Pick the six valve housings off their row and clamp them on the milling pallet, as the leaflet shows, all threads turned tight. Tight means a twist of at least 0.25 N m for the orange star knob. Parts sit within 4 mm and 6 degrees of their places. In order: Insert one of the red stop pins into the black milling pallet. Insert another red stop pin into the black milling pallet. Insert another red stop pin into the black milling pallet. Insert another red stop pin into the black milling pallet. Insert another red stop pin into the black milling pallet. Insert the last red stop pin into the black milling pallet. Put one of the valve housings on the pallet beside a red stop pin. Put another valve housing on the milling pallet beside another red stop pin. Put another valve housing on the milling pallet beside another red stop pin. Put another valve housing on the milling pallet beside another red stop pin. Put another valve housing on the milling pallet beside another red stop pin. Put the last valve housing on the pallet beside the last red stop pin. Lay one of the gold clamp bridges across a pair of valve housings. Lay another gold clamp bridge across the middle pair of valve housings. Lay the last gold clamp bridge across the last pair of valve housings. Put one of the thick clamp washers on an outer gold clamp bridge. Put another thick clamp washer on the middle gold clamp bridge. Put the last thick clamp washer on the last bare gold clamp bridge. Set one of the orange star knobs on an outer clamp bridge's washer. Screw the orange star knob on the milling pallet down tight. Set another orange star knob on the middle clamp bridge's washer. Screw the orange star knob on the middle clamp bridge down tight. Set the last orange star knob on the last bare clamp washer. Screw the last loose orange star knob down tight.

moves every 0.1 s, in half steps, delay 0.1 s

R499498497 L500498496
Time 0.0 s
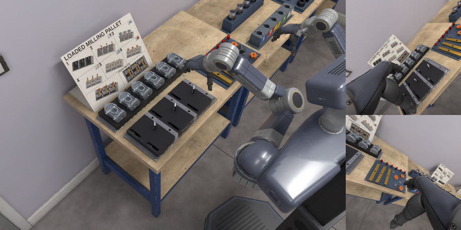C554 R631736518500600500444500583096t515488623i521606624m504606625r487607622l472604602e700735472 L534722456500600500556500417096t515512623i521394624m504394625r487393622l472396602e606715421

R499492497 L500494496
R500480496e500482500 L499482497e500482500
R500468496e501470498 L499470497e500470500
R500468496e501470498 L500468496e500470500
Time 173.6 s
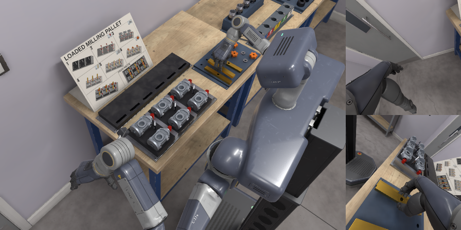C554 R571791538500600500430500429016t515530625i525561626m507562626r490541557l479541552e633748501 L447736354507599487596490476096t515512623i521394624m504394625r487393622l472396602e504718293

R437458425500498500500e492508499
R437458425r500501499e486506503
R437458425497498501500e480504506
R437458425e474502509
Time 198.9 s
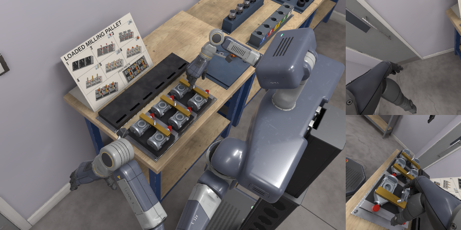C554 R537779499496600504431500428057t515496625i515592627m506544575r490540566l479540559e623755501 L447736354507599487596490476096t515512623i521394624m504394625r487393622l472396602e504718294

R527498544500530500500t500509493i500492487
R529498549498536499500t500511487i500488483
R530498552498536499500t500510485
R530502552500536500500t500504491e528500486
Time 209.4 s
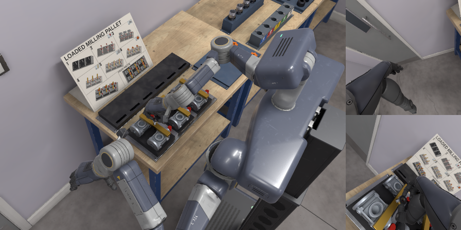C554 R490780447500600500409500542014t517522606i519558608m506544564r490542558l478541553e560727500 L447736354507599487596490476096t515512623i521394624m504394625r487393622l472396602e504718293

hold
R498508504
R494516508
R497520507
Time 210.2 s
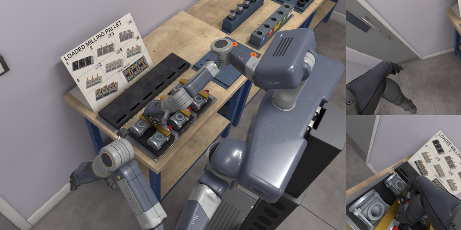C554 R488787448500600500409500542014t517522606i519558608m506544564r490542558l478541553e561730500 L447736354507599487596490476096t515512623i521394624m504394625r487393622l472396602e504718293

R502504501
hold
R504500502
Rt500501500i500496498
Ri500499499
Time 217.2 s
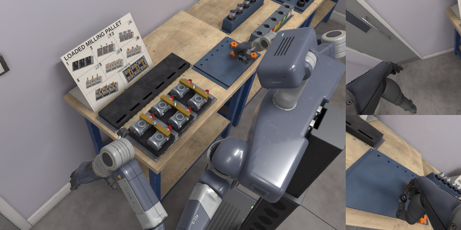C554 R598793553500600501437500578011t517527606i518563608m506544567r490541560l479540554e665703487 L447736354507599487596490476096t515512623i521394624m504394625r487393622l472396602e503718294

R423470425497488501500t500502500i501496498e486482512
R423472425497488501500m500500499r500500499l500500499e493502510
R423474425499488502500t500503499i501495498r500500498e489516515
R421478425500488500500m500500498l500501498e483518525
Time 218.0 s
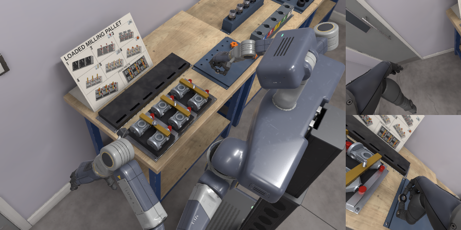C554 R563783521500600500424500565011t518528607i518563608m506544565r490542558l478541553e657704496 L447736354507599487596490476096t515512623i521394624m504394625r487393622l472396602e503718294

R423480425500488500500t499501499
R423482425500488500500i500496498m500500501r500499501e416520553
R421486425500486500500l501499501e403514552
R421488425500486500500i501496498m500500502r500499502l501499502e397518547
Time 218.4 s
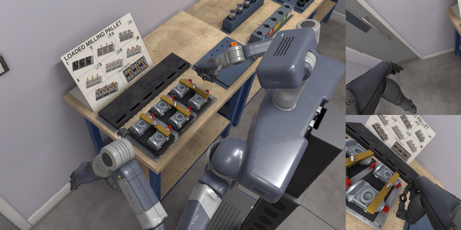C554 R545779505500600500419500558011t517528607i518563608m506544565r490542558l478541553e642709507 L447736354507599487596490476096t515512623i521394624m504394625r487393622l472396602e503718294

R422490423500488500500e387518540
R422494423500488500500e380518531
R423496425500488500500e377520517
R428498430499488502500e388516506
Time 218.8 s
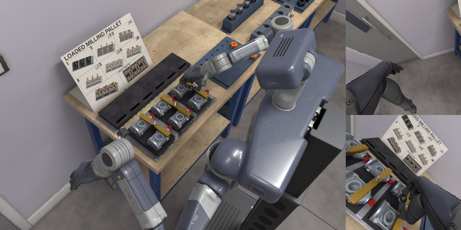C554 R528777488500600500413500550011t517528607i518563608m506544567r490541560l479540554e617712516 L447736354507599487596490476096t515512623i521394624m504394625r487393622l472396602e503718294

R434500436499490502500e397512497
R456512455500492500500e430514496
R478520475
R495516491
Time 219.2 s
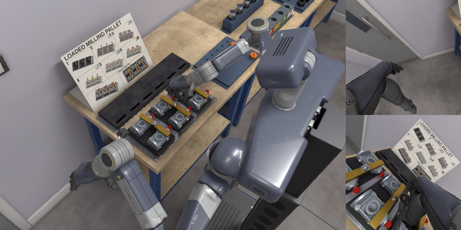C554 R513778475500600500410500543011t517528607i518563608m506544567r490541560l479540554e596715516 L447736354507599487596490476096t515512623i521394624m504394625r487393622l472396602e504718293

R500504500
hold
hold
R504508502
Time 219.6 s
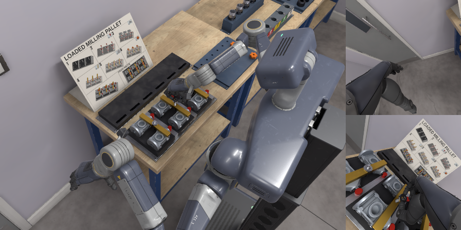C554 R512780474500600500410500543011t517528607i518563608m506544567r490541560l479540554e594717516 L447736354507599487596490476096t515512623i521394624m504394625r487393622l472396602e504718293

R504518502
R504522502
R503522499
R503526499
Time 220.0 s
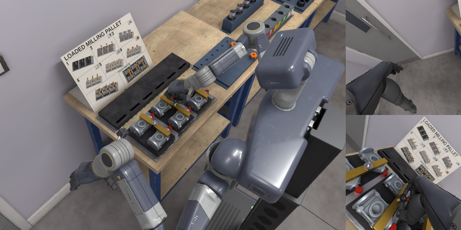C554 R512783474500600500410500543011t517528607i518563608m506544567r490541560l479540554e594719516 L447736354507599487596490476096t515512623i521394624m504394625r487393622l472396602e504718293

R502526501
R502516501
hold
hold
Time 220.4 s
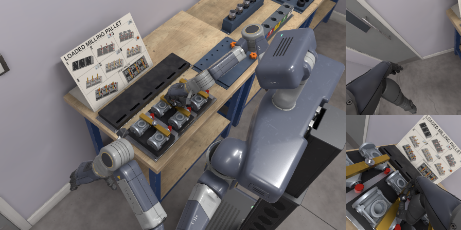C554 R512788474500600500410500543011t517528607i518563608m506544567r490541560l479540554e594723515 L447736354507599487596490476096t515512623i521394624m504394625r487393622l472396602e504718293

Rt500501499i500497499
Rt500501500i500499500
Rt500499500i500501500
R504496502t500497500i500502500
R508480508t500496500i500503500e506482502
R515464515500504500500t499495500i499504500e517468507
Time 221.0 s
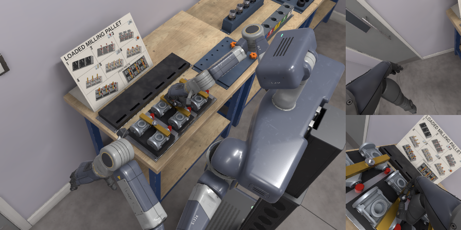C554 R512788474500600500410500543013t517527607i518565608m506544567r490541560l479540554e594723515 L447736354507599487596490476096t515512623i521394624m504394625r487393622l472396602e504718293

R538466538500512500500t498490501i499512500m500499503r500500502l500500502e549474508
R559478560500520500500t498493500m500499505r500499504e578484506
R570490574500524500500t499496500i499507500m500500505r500499505e595486502
R575498578500524500500t500499500r500499503l500500502e600482495
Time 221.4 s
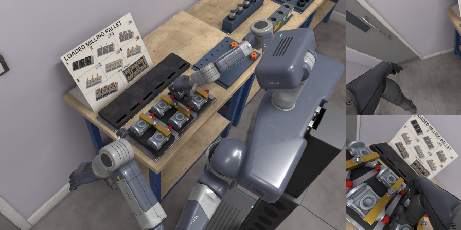C554 R520782482500600500414500550027t516517607i517575608m506543570r490541562l479540556e605717517 L447736354507599487596490475096t515512623i521394624m504394625r487393622l472396602e504718293

R575500578500524500500m500500502r500500502e600484486
R574500580500524500500l500500502e601486478
R574502580500524500500e591484472
R575504578500526500500l500499501e582486468
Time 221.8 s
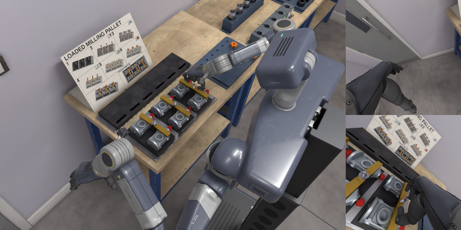C554 R536781499500600500424500565029t515516607i516577608m506543574r491540566l478540558e627714514 L447736354507599487596490476096t515512623i521394624m504394625r487393622l472396602e503718294

R575504578500526500500e576484465
R575504578500524500500e569488460
R574506580500524500500l501500501e560486463
R574508580500524500500e548490464
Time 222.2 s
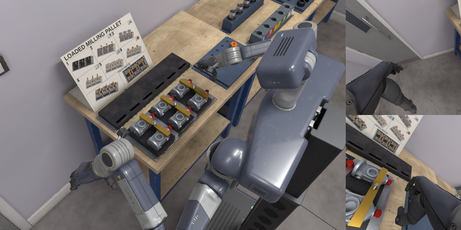C554 R552782517500600500438500578029t516516607i516577608m506543574r491540566l478539559e645711506 L447736354507599487596490476096t515512623i521394624m504394625r487393622l472396602e504718294

R573510577500524500500e540494467
R573510577500526500500e534496471
R575512578501526498500e527492477
R575514578503524499500e522500479
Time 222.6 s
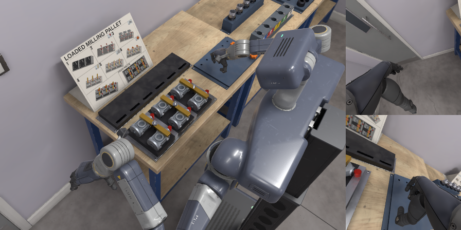C554 R568785534500600500454500589029t516516607i516577608m506543574r491540566l479539560e655709498 L447736354507599487596490476096t515512623i521394624m504394625r487393622l472396602e503718294

R573514577502524501500e519506482
R573516577500524500500e511502490
R573516577500524500500e504504495
R572520575500524500500e503512497
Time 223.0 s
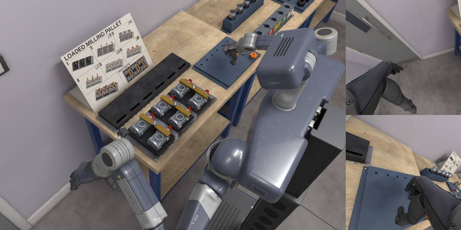C554 R584788552500600500471500596029t516516607i516577608m506543574r491540566l479539560e659709494 L447736354507599487596490476096t515512623i521394624m504394625r487393622l472396602e503718294

R572520575502524501500e499516502
R571520577502524501500e492516508
R568520571501524498500e489518510
R558522562501520498500e486520513
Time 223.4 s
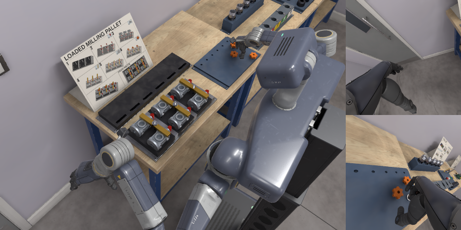C554 R600793568500600500489500599029t516516607i516577608m506543574r491540566l479539560e659711494 L447736354507599487596490476096t515512623i521394624m504394625r487393622l472396602e503718294

R541526542502514501500e490522509
R522528520502508501500e494522504
R508516506e493514506
R503504499
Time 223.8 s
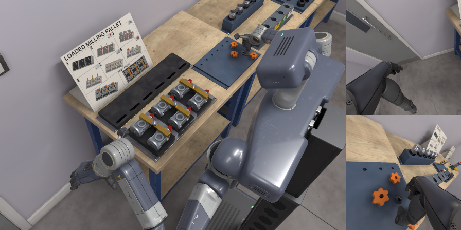C554 R609799578499600500500500600029t516516607i516577608m506543574r491540566l479539560e657716496 L447736354507599487596490476096t515512623i521394624m504394625r487393622l472396602e503718294

hold
hold
hold
hold
R500506500t501506499i501495499
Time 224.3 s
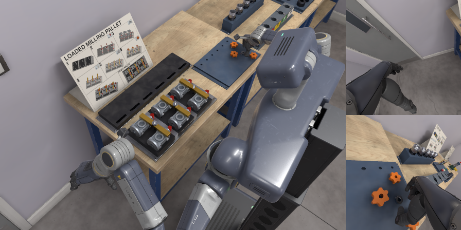C554 R609799578500600500500500600029t516516607i516577608m506543574r491540566l479539560e656717497 L447736354507599487596490476096t515512623i521394624m504394625r487393622l472396602e504718294

R500514500
R501520498i501495500
R501522498i500495501
R499518497t500501500i500495500
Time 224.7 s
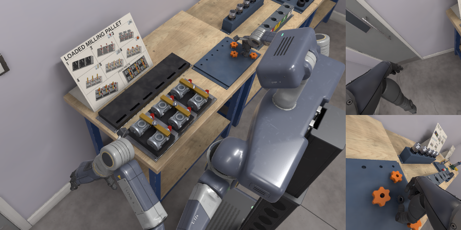C554 R609802579500600500500500600021t516522606i517572607m506543574r491540566l479539560e656719497 L447736354507599487596490476096t515512623i521394624m504394625r487393622l472396602e503718294

R501510498t500499500i500495500
R503504499t500496500i501495500
Ri501495500
Ri501495500
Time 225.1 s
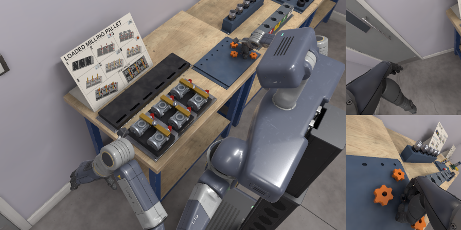C554 R609805579500600500500500600019t517521606i517566607m506543574r491540566l479539560e655721497 L447736354507599487596490476096t515512623i521394624m504394625r487393622l472396602e503718294

Ri500495500
Ri500496500
Ri500496500
Ri501496500
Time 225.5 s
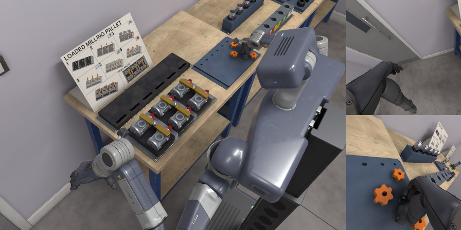C554 R609805579500600500500500600018t517519606i518560607m506543574r491540566l479539560e655721497 L447736354507599487596490476096t515512623i521394624m504394625r487393622l472396602e503718294

Ri501496500
Ri500496500
Ri499500500
Rt500503500i500499499m500500499r499500499l500500499
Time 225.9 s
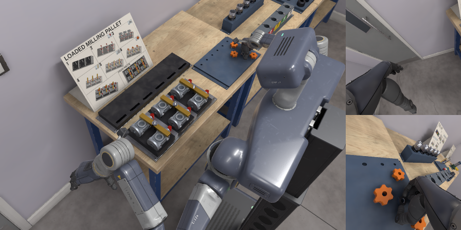C554 R609805578500600500500500600016t516518606i519556607m506543574r491540566l479539560e655721497 L447736354507599487596490476096t515512623i521394624m504394625r487393622l472396602e503718294

Rt500504500i500498499m500500497r500500497l500500497
Rr500500497
Rt500504499i501496499m500500497r500500497l500500497
Rt500503499m500500497r500500497
Rm500500497r500500497l500500498
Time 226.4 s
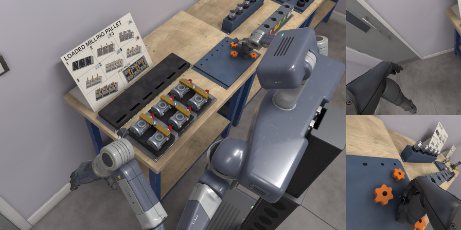C554 R609805578500600500500500600014t517521607i519557608m506543571r490540563l479539557e655721497 L447736354507599487596490476096t515512623i521394624m504394625r487393622l472396602e503718294

R500500500m500500497r500500497l501501498
R500492500
R500482500m500500497r500501498l500501498
R499464497500498500500t500500499i500496498m500501498e504474500
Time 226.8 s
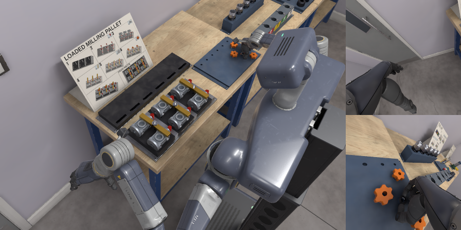C554 R609805578500600500500500600013t517522607i519557608m506544567r490540559l479540554e656720497 L447736354507599487596490476096t515512623i521394624m504394625r487393622l472396602e503718294

R492450488500496500500i500497498m500501500r499501500e508464497
R470450463500486500500m500500502r499501501l500500501e512462492
R446458439500476500500i501497498r500501502e517468486
R434464426500470500500e512470488
